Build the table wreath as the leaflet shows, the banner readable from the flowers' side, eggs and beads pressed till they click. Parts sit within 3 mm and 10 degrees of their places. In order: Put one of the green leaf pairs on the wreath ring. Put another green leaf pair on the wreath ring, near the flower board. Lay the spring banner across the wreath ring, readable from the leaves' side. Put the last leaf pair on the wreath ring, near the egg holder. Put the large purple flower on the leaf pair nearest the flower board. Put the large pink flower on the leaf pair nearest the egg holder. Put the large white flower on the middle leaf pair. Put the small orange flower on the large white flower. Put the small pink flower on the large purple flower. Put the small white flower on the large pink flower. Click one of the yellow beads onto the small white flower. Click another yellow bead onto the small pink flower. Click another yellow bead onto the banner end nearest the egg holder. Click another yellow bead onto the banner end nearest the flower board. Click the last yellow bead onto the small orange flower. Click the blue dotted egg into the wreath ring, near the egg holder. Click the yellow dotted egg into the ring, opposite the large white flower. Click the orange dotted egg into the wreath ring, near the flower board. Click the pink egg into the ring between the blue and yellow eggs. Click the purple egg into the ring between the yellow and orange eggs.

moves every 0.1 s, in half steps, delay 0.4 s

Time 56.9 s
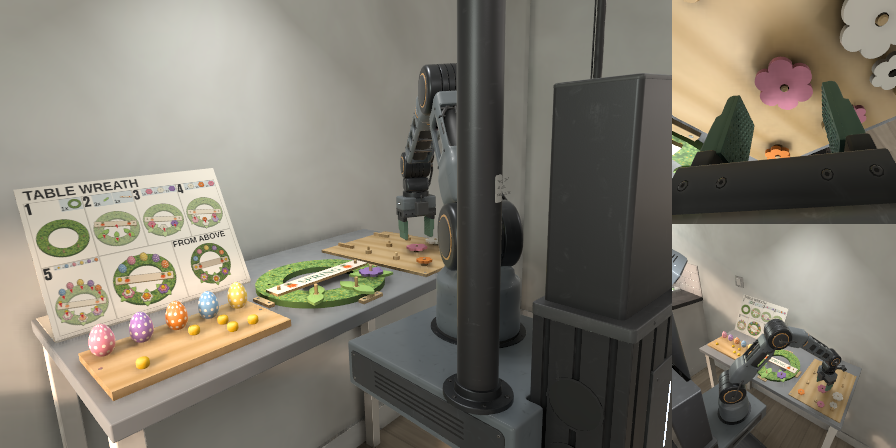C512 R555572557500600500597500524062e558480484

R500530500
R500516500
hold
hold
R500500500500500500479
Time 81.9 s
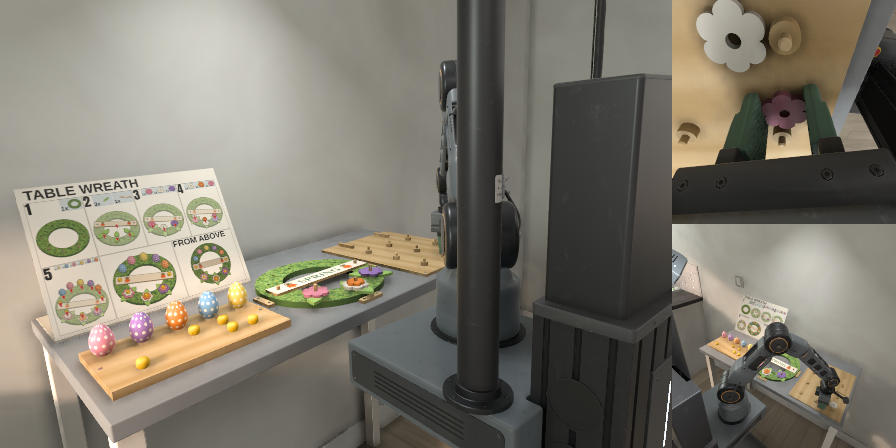C512 R576582546500600499583499444035e566479482

R416488446500466500500
R418494445499466501500
R418496445499466501500
R418498445499466501500
R416498446500466500500
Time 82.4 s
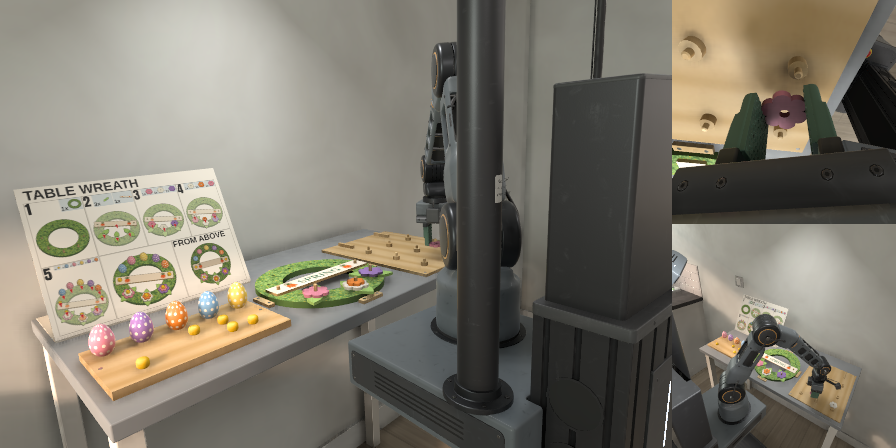C512 R563573537501600500592499461035e561472471

R416500446500466500500
R416500443499466501500
R418500445499466501500
R420502447499468501500
R434502457499472501500
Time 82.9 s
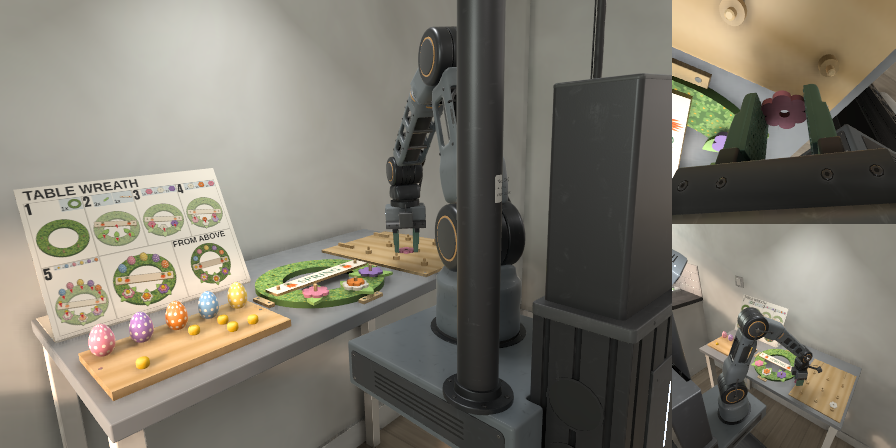C512 R541572522501600501600499492035e555468460

R451502468500480500500
R474500484500490500500
R491500495
hold
hold
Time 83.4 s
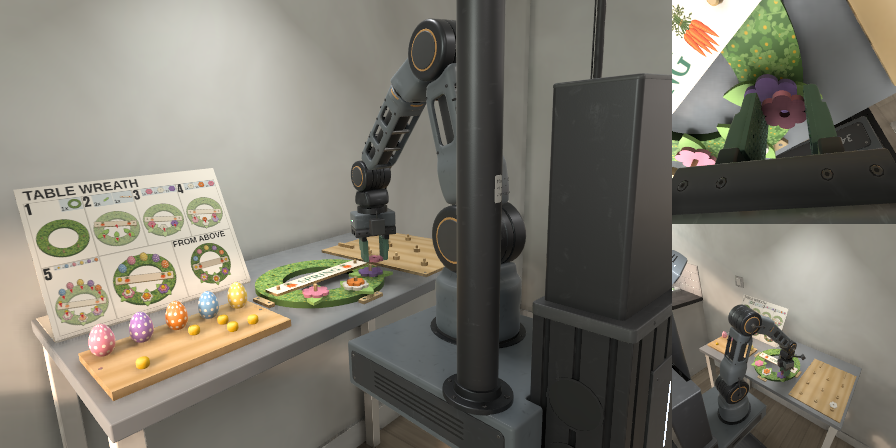C512 R521573509501600501598499520035e551467454

R499504499499498501500
R499510499499496501500
R499518499500496500500
R500522500
R500522500
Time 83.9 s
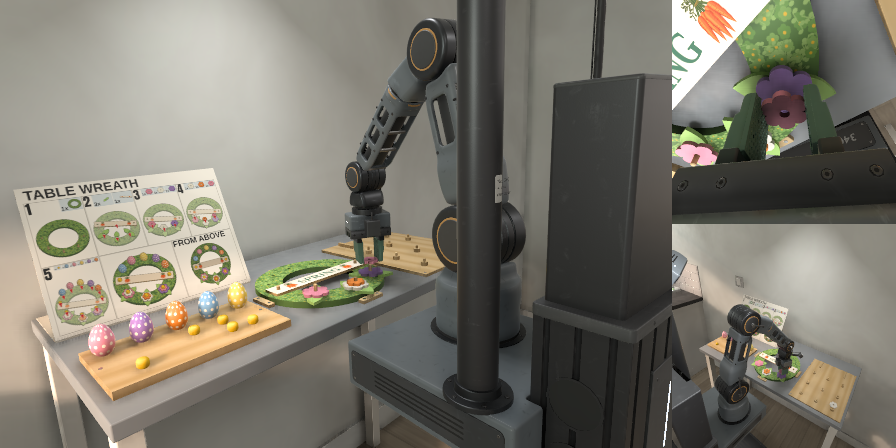C512 R519573507501600500597499523035e550467453

R499520501
R500508500
hold
R500502500
hold
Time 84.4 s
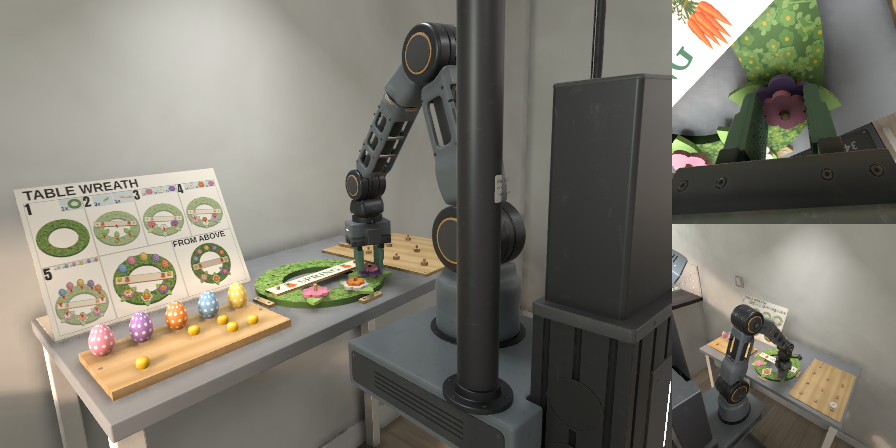C512 R519578507501600500597499525035e549467456

R500502500500500500511
hold
hold
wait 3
R500478500
R504458504
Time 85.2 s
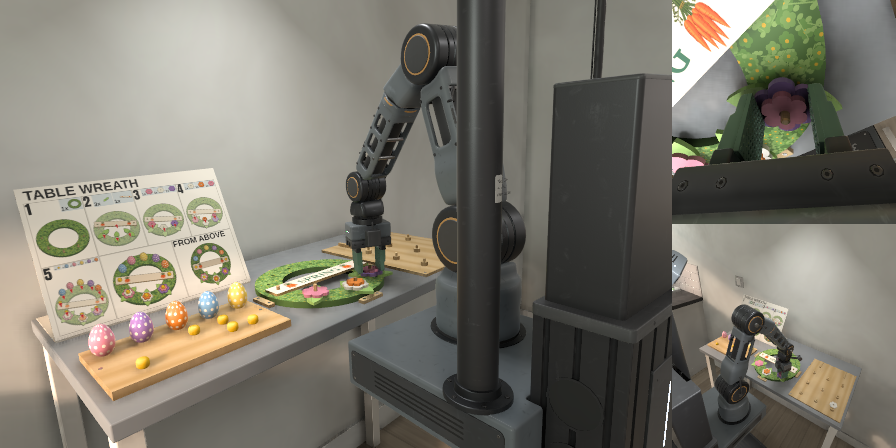C512 R519578507500600500597500525045e548468457

R529460527
R557476553
R571490567
R576498568
R576502571
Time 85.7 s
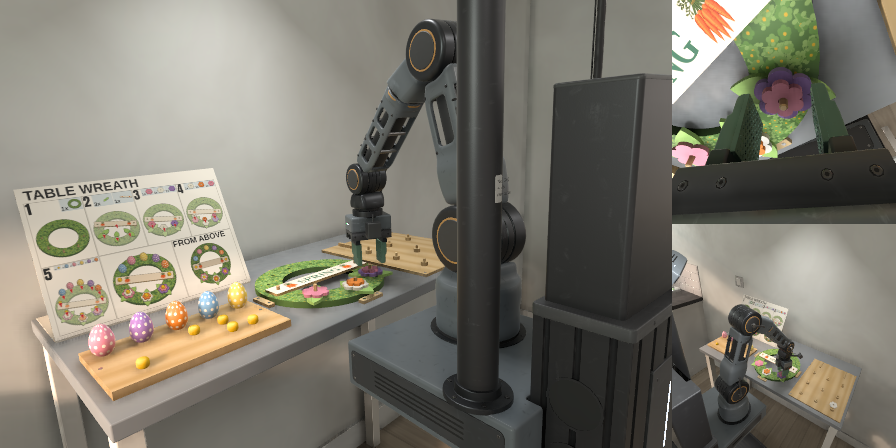C512 R520573508500600500597500526046e550467454

R576504571
R576506571
R577508570
R577508570
R577508573
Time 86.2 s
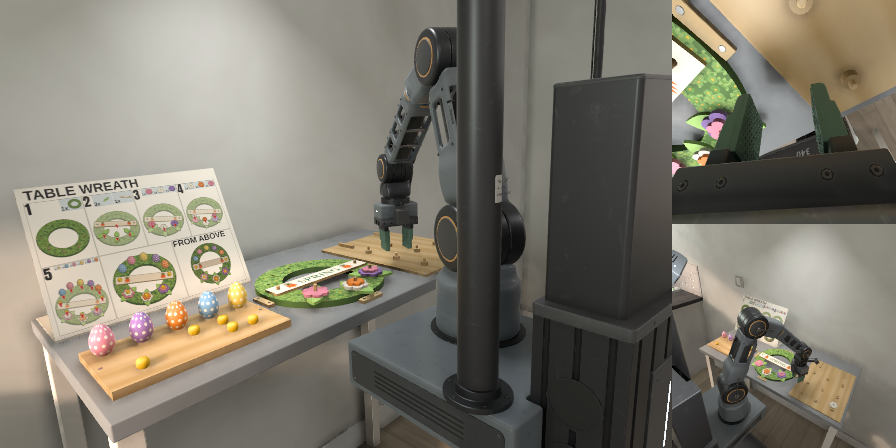C512 R539571526500600500597500525046e554468460

R576508571
R576510571
R576510568
R571510567
R560506556
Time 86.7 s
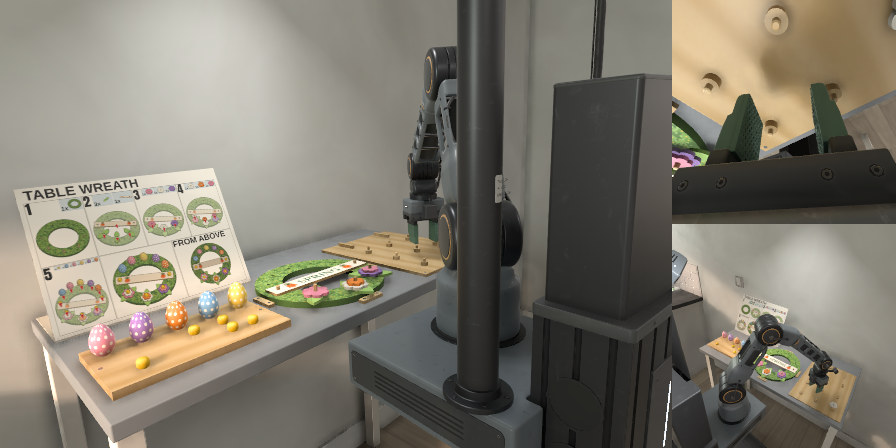C512 R559572545500600499597500525046e559474474

R544504541
R523502522
R507502507
R501500501
hold
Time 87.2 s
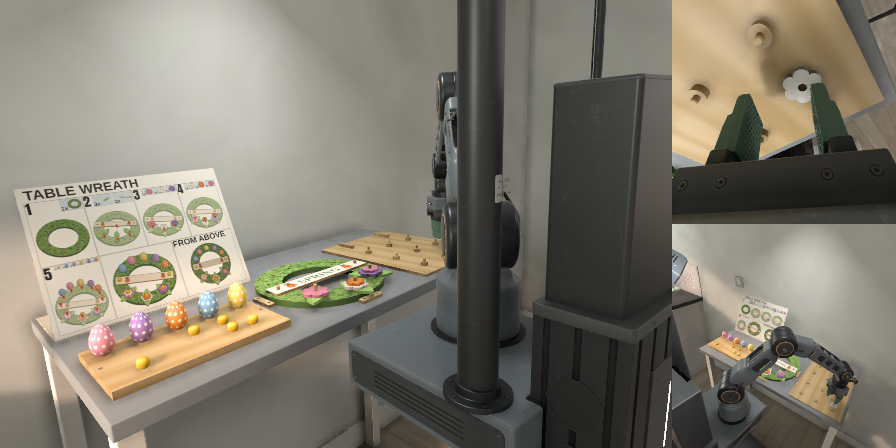C512 R578574562500600499597500525046e567483488

R500504500
R501518499
R503534500
R503538500
R500532500
R499518499
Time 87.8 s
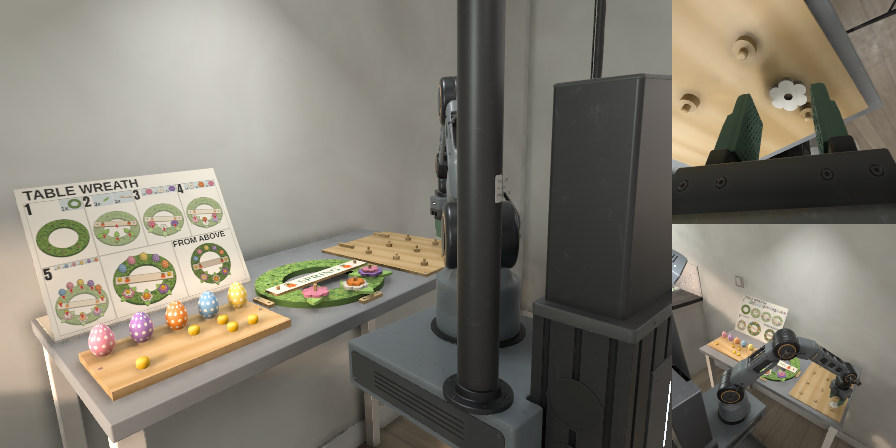C512 R579575563500600500597500525046e568485490

hold
hold
R500498500500500500479
hold
hold
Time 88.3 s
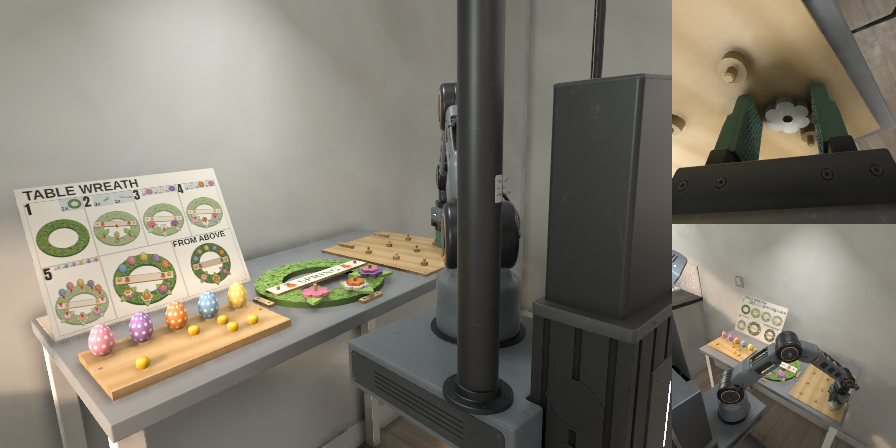C512 R580583563500600500597500525046e568488493

hold
hold
hold
hold
hold
R500478500
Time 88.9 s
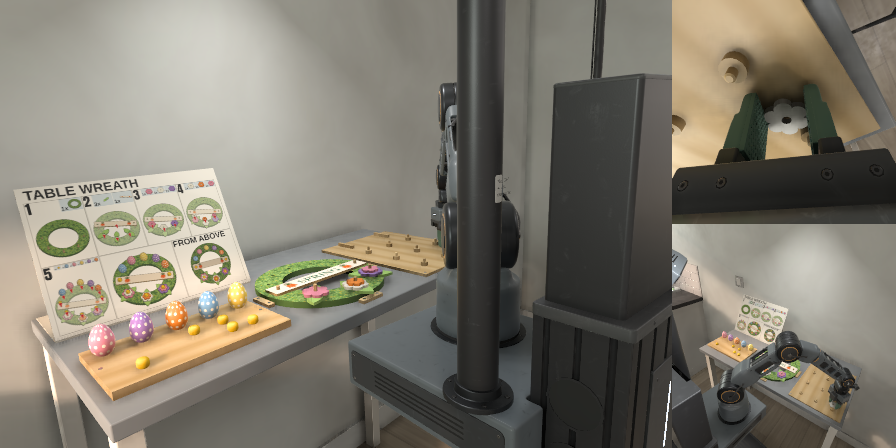C512 R580582563500600500597500525035e568488493

R496456496
R469454471
R439468445
R421478432
R418486426
R418492426
R418494426
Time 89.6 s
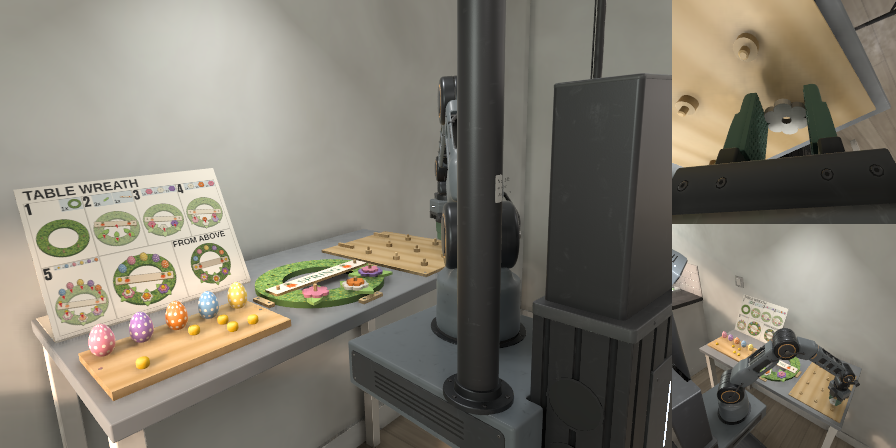C512 R577576561500600500597500525035e567484488

R418496426
R418496426499502501500
R417498428
R418500426
R417500425
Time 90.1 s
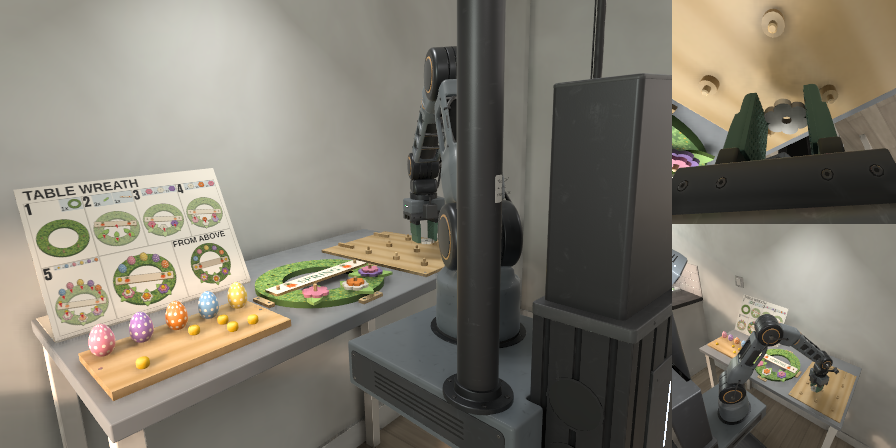C512 R556572541501600500597499525035e558473473

R418500426
R418500426
R417500428500502500500
R416500426
R418502426
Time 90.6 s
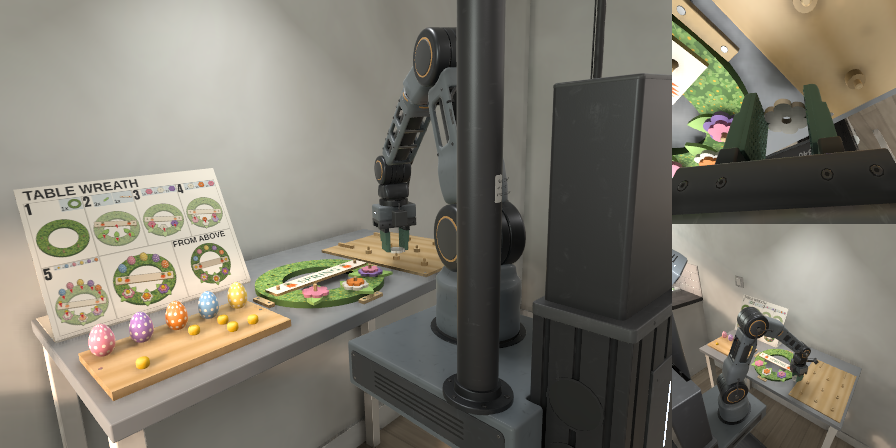C512 R534571521501600500597499525035e553468459

R417504425
R416504426
R418504426
R420504428
R432504439499502501500
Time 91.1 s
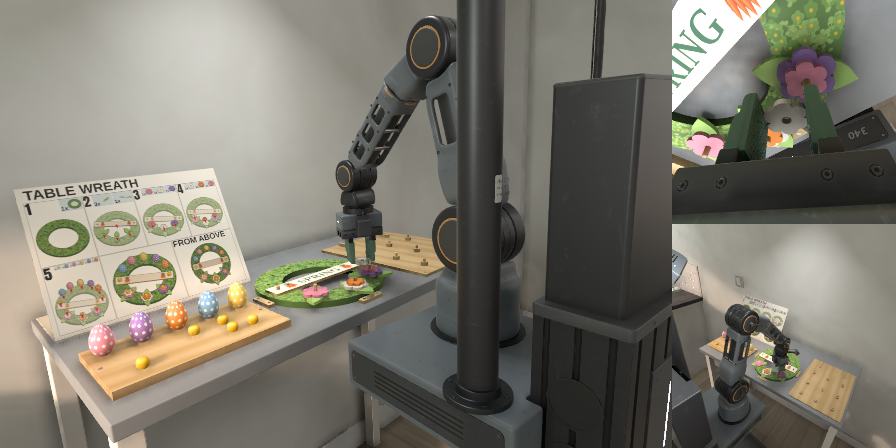C512 R512571502501600501597498524035e549466450

R448504454
R471502475
R488502492
hold
hold
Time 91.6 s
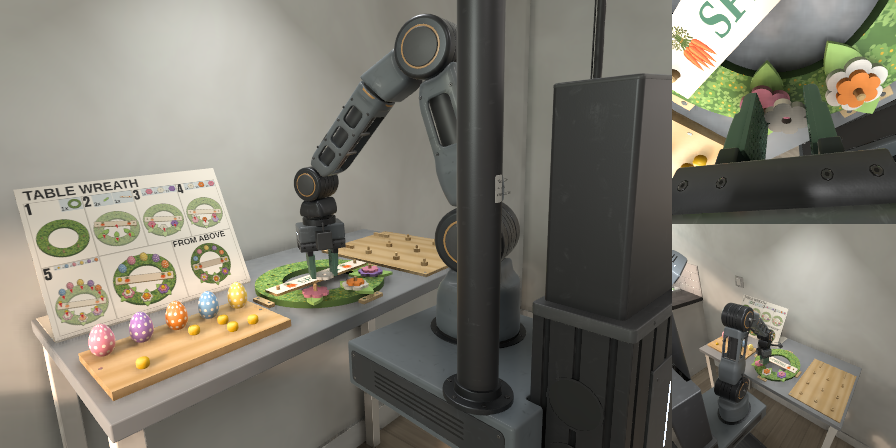C512 R491572483501600501597498523035e543467447

R503504503500506500500
R503508506500512500500
R502514504
R499520501
R500522500
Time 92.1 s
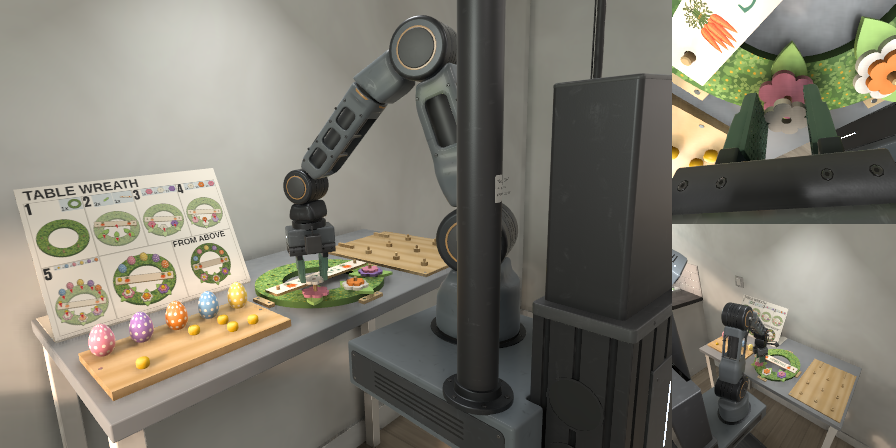C512 R487573480501600501597499523035e542467447

R500518500501500501500
R500510500
hold
hold
R500502500500500500511
